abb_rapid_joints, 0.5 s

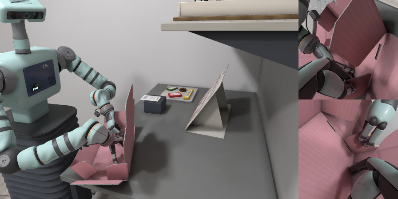R joints 34 28 -26 94 76 -78 -29, 514 -105 11, 33 -4 -94, 17 98 2, 81, tips 9 -10 102, 17 90 104, 3 89 106. L joints 46 26 -55 110 39 -83 14, 472 0 52, 60 24 -76, -29 95 7, 0, tips 11 -35 104, 17 -44 105, 3 -44 104. Torso joints 277. Base. Camera 842 -782 578, -26 88 -39, 96 27 -3
T_ROB_R: MoveAbsJ [34.3,28.1,-26.4,94.2,75.9,-78.0,-28.6], vmax, fine, tool0;
T_ROB_R: g_MoveTo 80.6;
T_ROB_R: Set_thumb [8.6,-9.6,101.7];
T_ROB_R: Set_index [17.0,89.5,104.0];
T_ROB_R: Set_middle [3.0,88.6,105.9];
T_ROB_L: MoveAbsJ [46.1,26.0,-55.3,110.1,38.8,-83.1,13.5], vmax, fine, tool0;
T_ROB_L: g_MoveTo 0.0;
T_ROB_L: Set_thumb [10.9,-34.8,104.0];
T_ROB_L: Set_index [17.1,-44.1,104.6];
T_ROB_L: Set_middle [2.8,-44.2,104.2];
Set_torso [276.8];
Set_base [0.0,0.0,0.0];

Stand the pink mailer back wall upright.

T_ROB_R: MoveAbsJ [33.7,27.3,-26.5,92.4,73.7,-76.3,-29.7], vmax, fine, tool0;
T_ROB_R: g_MoveTo 71.0;
T_ROB_R: Set_thumb [18.5,-5.7,102.8];
T_ROB_R: Set_index [19.4,86.6,104.9];
T_ROB_R: Set_middle [-1.5,81.6,106.9];
T_ROB_L: MoveAbsJ [45.9,26.3,-54.9,109.2,41.0,-81.7,13.1], vmax, fine, tool0;
T_ROB_L: Set_thumb [18.9,-72.8,78.0];
T_ROB_L: Set_index [16.0,-20.0,90.1];
T_ROB_L: Set_middle [4.8,-31.2,97.2];
Set_torso [275.6];
Set_base [-0.1,0.1,0.0];
